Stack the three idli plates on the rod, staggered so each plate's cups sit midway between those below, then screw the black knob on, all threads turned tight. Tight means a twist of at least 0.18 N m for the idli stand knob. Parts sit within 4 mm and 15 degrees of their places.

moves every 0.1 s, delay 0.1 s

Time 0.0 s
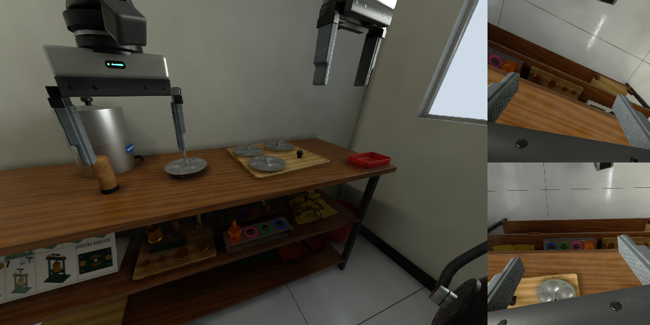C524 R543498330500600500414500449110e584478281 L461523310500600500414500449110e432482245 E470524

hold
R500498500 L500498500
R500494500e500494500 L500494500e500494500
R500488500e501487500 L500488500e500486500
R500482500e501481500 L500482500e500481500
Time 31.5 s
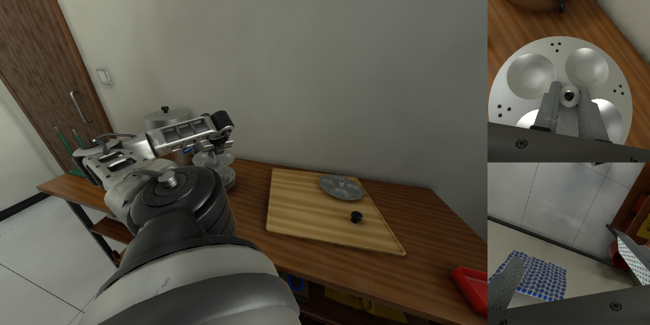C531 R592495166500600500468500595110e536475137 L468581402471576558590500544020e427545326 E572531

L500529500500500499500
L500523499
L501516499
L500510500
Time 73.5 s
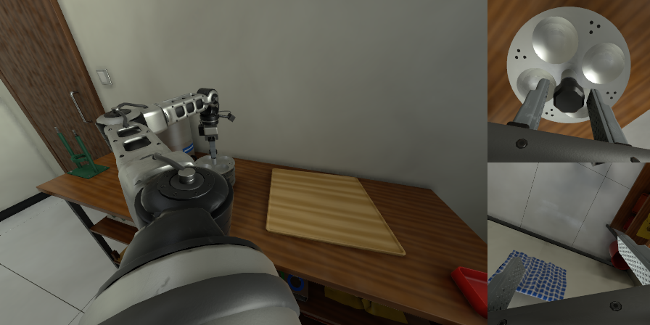C531 R592496166500600500468500595110e536475136 L469580401500600500530500405045e436532337 E572531

L500500500500444500500
L500500500501444500500e500500501
L500500500501444500500
L500500500500444500500
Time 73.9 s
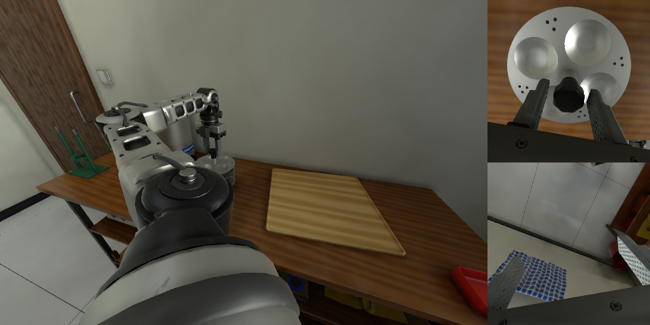C531 R592495166500600500468500595110e536475136 L469579401500600500591500459045e436532337 E572531

L500500500500444500500e500501500
L500500500500444500500
L500500500500444500500
L500500500500444500500e500500500
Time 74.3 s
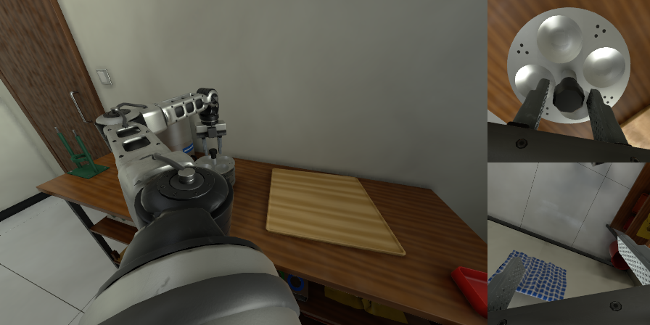C531 R592496166500600500468500595110e536475136 L469579401500600500591500541045e436532337 E572531

L500500500500444500500
L500500500500444500500
L500500500500444500500e500500500
L500500500500444500500
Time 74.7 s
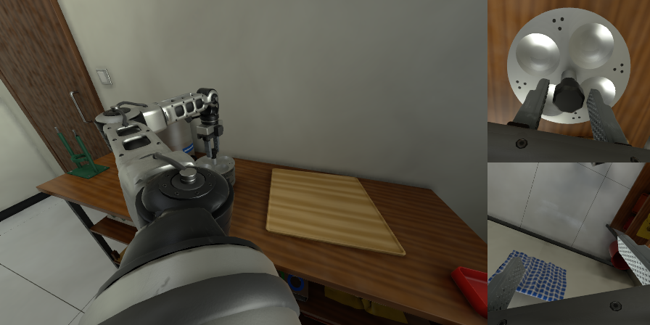C531 R592496166500600500468500595110e536475136 L469580401500600500530500596045e436531337 E572531

L500500500500448500500
L500500500500467500500e500500500
L500500500500488500500
hold
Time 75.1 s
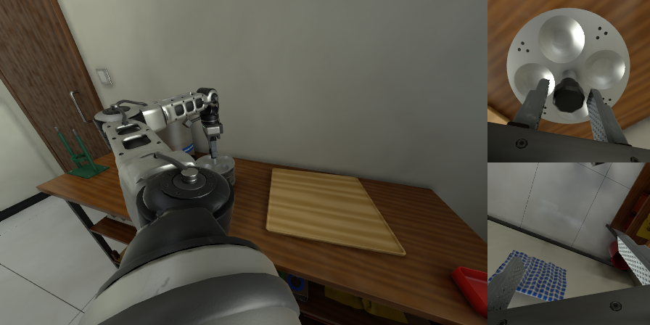C531 R592495166500600500468500595110e536475137 L468579401500600500461500592045e436530337 E572531

hold
L500500500500500500460
L500500500500500500460
L500500500500500500466
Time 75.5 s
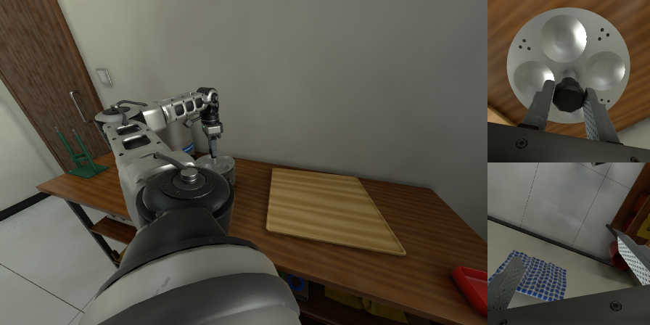C531 R592495166500600500468500595110e536475137 L469579401500600500459500591032e436530337 E572531

hold
L500501500500504500500
L500502500500524500500
L500503500500545500500e500503501
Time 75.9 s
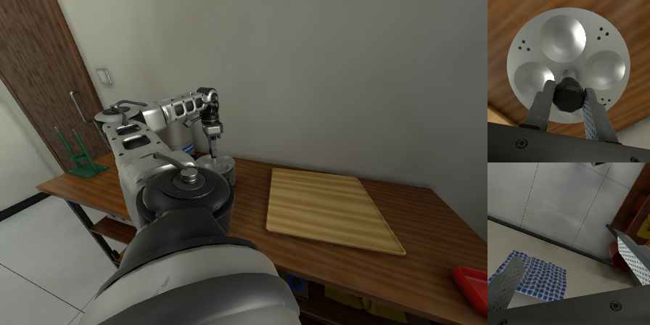C531 R592495166500600500468500595110e536475137 L469579401500600500466500594032e436530337 E572531

L500504500500554500500
L500505500500556500500
L500505500500557500500e499502499
L500505500500557500500e500504501
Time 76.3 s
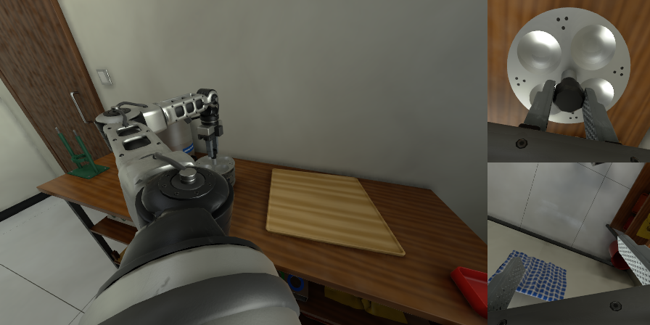C531 R592496166500600500468500595110e536475137 L469580401500600500543500590032e436531337 E572531

L500505500500557500500e500504501
L500505500500557500500
L500505500500557500500
L500505500500557500500e499501499
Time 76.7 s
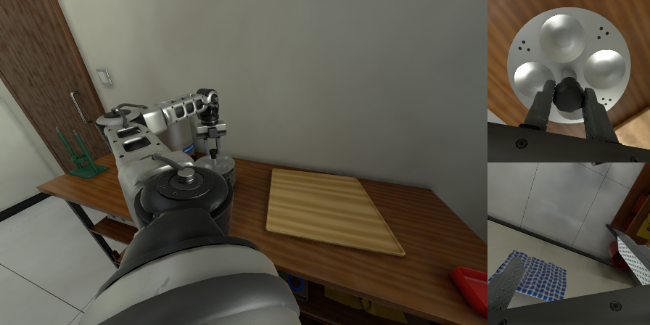C531 R592496166500600500468500595110e536475137 L469580401500600500596500528032e436532337 E572531

L500505500500557500500e499503499
L500505500500557500500e499502499
L500505500500557500500e499501499
L500505500500557500500e499501499
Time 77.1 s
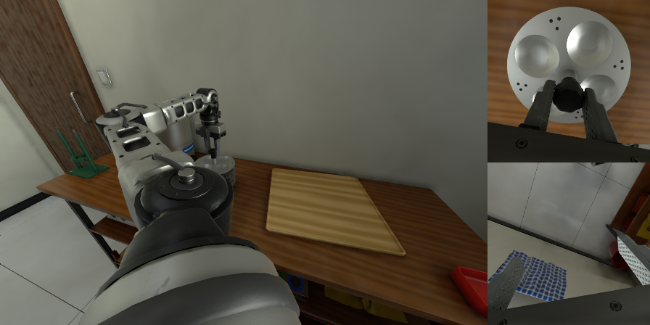C531 R592496166500600500468500595110e536475137 L469579401500600500584500446032e436532337 E572531

L500505500500557500500e499501499
L500505500500557500500e499501499
L500505500500557500500e499502499
L500505500500557500500e499502499
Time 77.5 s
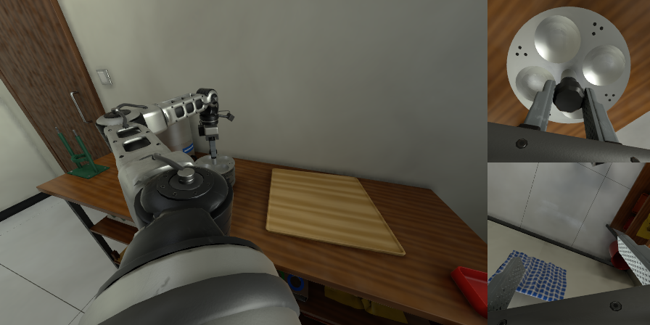C531 R592496166500600500468500595110e536475137 L468580401500600500516500401032e436532337 E572531

L500505500500557500500e499501499
L500505500500557500500e499501499
L500505500500557500500e499501499
L500505500500557500500e499501499
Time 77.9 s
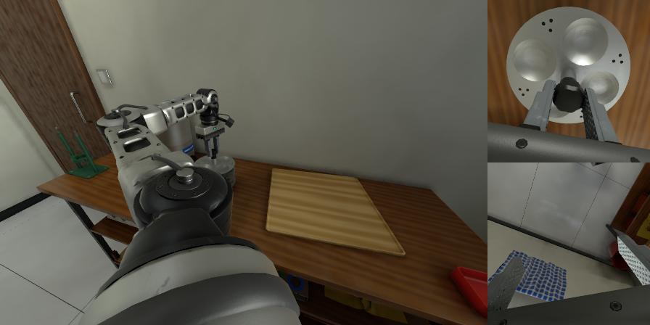C531 R592496166500600500468500595110e536475137 L468580401500600500437500423032e436533337 E572531

L500505500500557500500e499501499
L500505500500557500500e499502499
L500505500500557500500e499502499
L500505500500553500500e499501499
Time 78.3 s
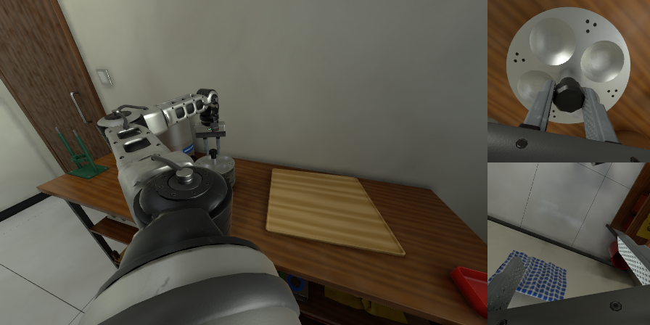C531 R592496166500600500468500595110e536475136 L469580401500600500400500507032e436533337 E572531

L500505500500533500500
L500505500500512500500
L500505500500503500500
hold
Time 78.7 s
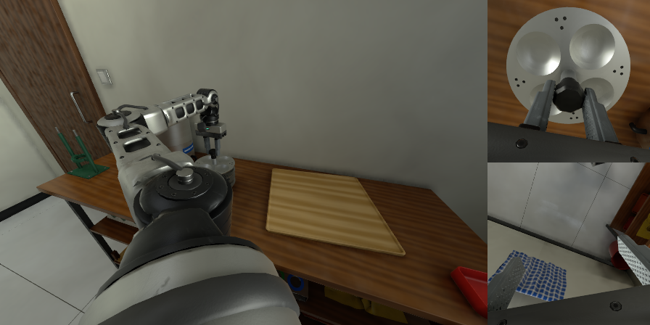C531 R592496166500600500468500595110e536475137 L469580401500600500406500535032e436533337 E572531

hold
L500505500500500500513
hold
hold
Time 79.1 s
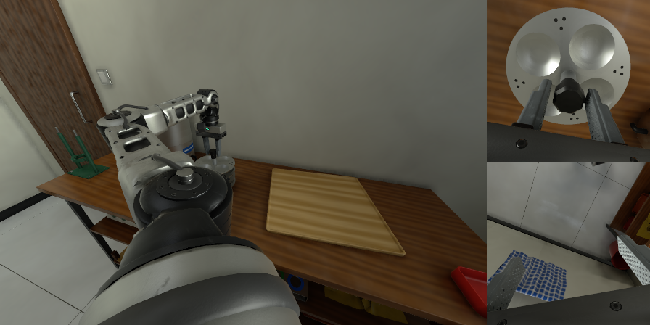C531 R592496166500600500468500595110e536475136 L469581401500600500407500536045e436533337 E572531

hold
L500499500500496500500
L500499500500476500500
L500499500500454500500e500499500
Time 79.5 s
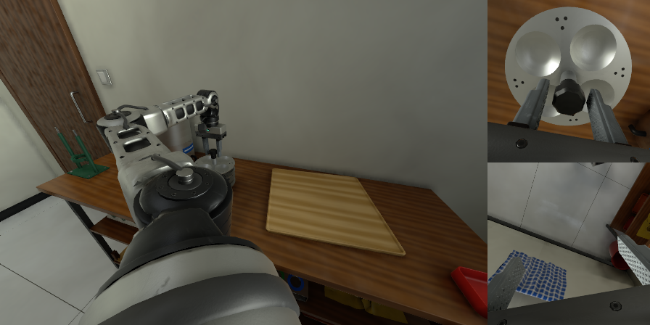C531 R592496166500600500468500595110e536475136 L469581401500600500404500529045e436533337 E572531

L500498500500444500500
L500498500500442500500e500501500
L500499500500442500500
L500499500500442500500
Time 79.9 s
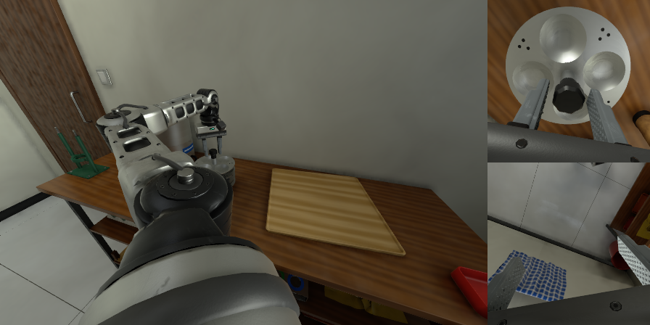C531 R592496166500600500468500595110e536475136 L469580401500600500420500440045e436532337 E572531

L500499500501442500500e500502501
L500500500501442500500
L500500500500443500500
L500500500500443500500e500500500
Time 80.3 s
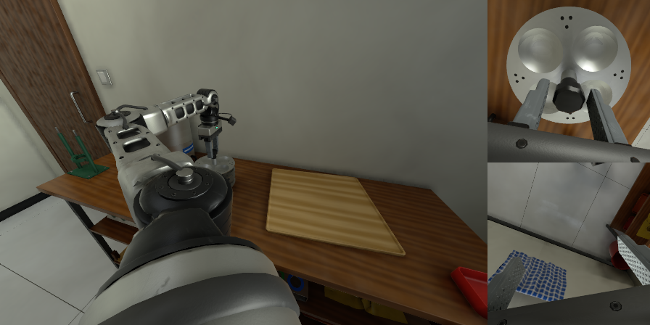C531 R592496166500600500468500595110e536475136 L469580401500600500494500400045e436532337 E572531

L501500500500442500500
L500500500500442500500
L500500500500442500500e500499500
L500500500500442500500
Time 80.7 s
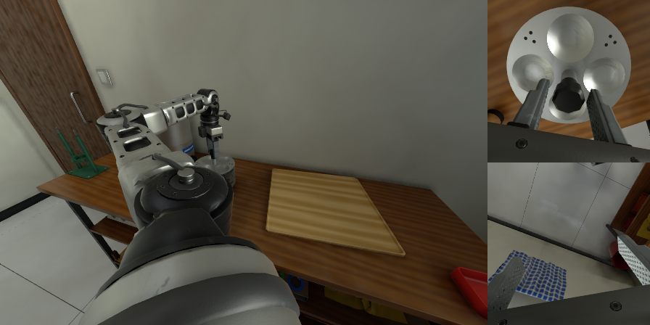C531 R592496166500600500468500595110e536475136 L469580401500600500565500424045e436532337 E572531

L500500500500442500500e500501500
L500500500500442500500
L500501500500442500500e500500500
L500500500500446500500
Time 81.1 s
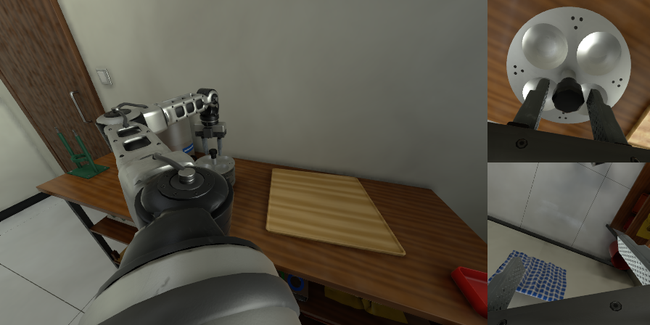C531 R592495166500600500468500595110e536475136 L469580401500600500599500512045e436532337 E572531

L500500500500466500500
hold
hold
L500500500500500500500
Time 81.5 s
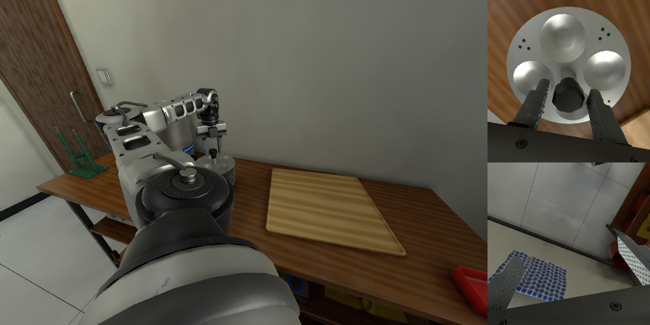C531 R592495166500600500468500595110e536475137 L469580401500600500591500541045e436531337 E572531

hold
L500500500500500500460
L500500500500500500460
L500500500500500500466
hold
L500500500500504501500
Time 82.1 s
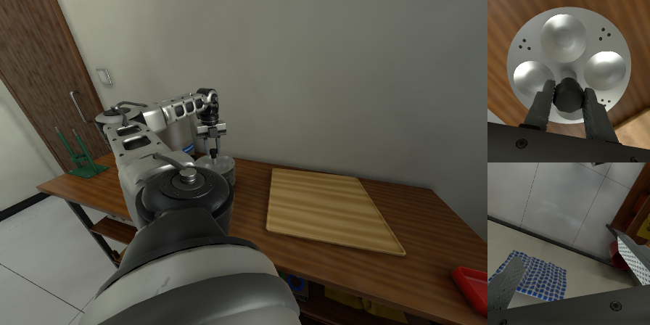C531 R592495166500600500468500595110e536475136 L469580401500600500591500541032e436531337 E572531

L500501500500521501500e500503500
L500502500500540500500
L500503500500549500500
L500504500500550500500e500501500
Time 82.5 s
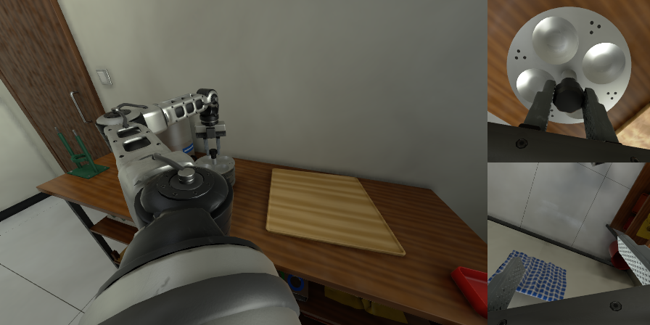C531 R592496166500600500468500595110e536475136 L469580401500600500600500502032e436532337 E572531

L500505500500550500500e499503499
L500506500500550500500e499502499
L500507500500551500500e499501499
L500508500500551500500e499501499
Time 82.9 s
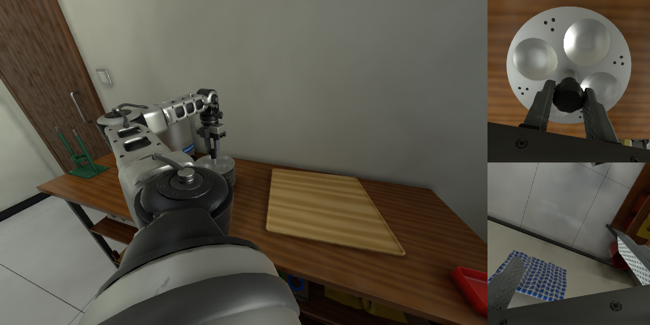C531 R592496166500600500468500595110e536475137 L469580401500600500574500433032e436532337 E572531

L500509500500550500500e498502498
L500509500500550500500e499504500
L500509500500551500500
L500509500500551500500
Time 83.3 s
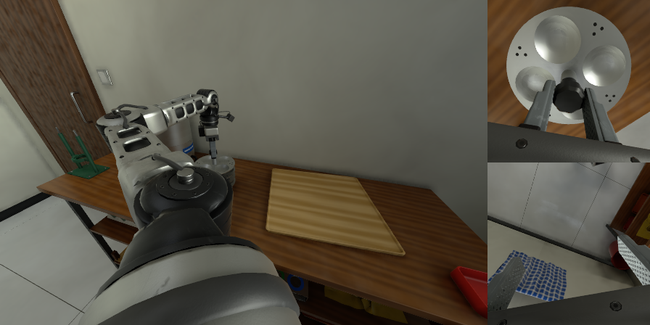C531 R592496166500600500468500595110e536476137 L469580401500600500517500401032e436533338 E572531

L500509500500551501500
L500509500499549501500e500503500
L500509500499543501500e500504500
L500509500499536500500e500501500
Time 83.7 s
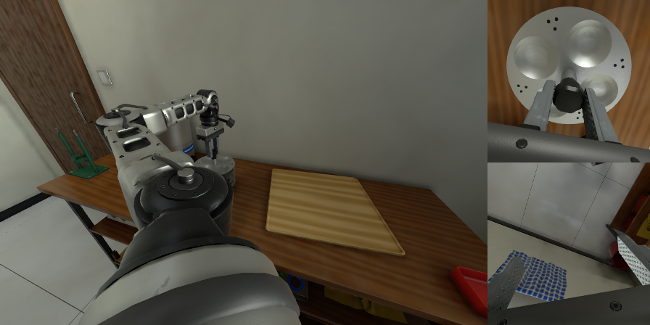C531 R592496166500600500468500595110e536476137 L469580401500600501439501421032e435533337 E572531

L500509500499529500500e499502499
L500509500499522501500
L500509500500513501500
hold
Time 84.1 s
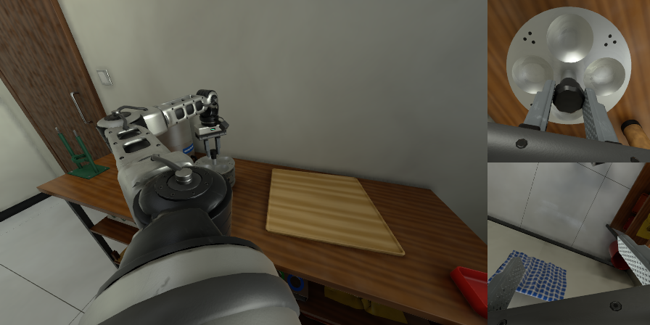C531 R592496166500600500468500595110e536476137 L469580401500600500415500448032e436533337 E572531

L500509500499502500500
hold
hold
L500505500499500500500
L500502500499499500529
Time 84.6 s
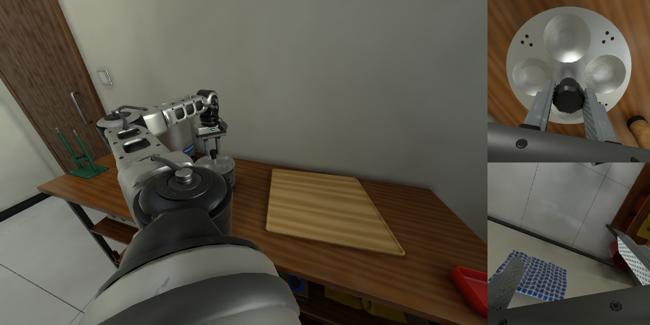C531 R592496166500600500468500595110e536476137 L469580401500600501413501451032e435533337 E572531

hold
hold
hold
L500498500
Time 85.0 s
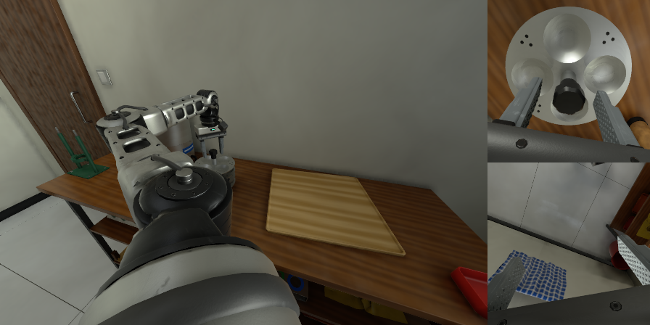C531 R592496166500600500468500595110e536475136 L469581401500600500413500450061e435533337 E572531

L500489500
L500478498
L501471490
L503469480e492486491
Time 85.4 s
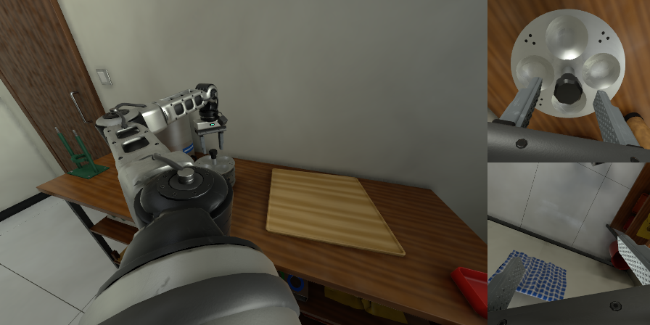C531 R592496166500600500468500595110e536475136 L469574400500600500413500450061e436532337 E572531

L504474470e485477481
L505481464e483473476
L505486466e486481479
L504489471
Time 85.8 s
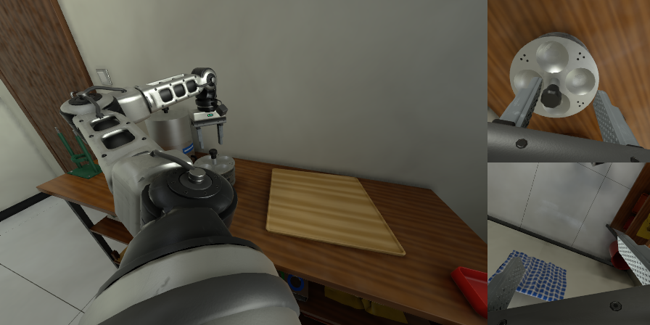C531 R592496166500600500468500595110e536475136 L471564387500600501413500450061e430523330 E572531

L503493479
L502496487
L501498494
hold
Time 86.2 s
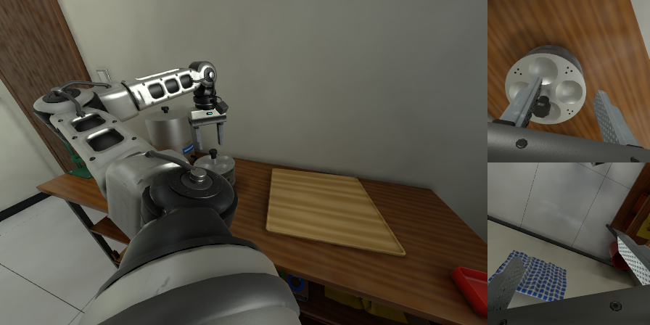C531 R592496166500600500468500595110e536475136 L472560379500600500413500450061e426521324 E572531

hold
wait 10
L500500499
hold
L500500500
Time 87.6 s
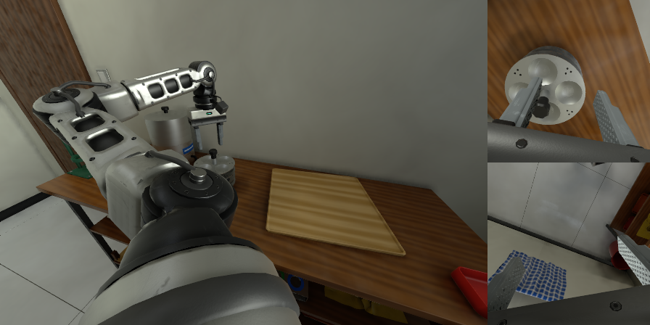C531 R592496166500600500468500595110e536475136 L472560378500600500413500450061e426521324 E572531

done
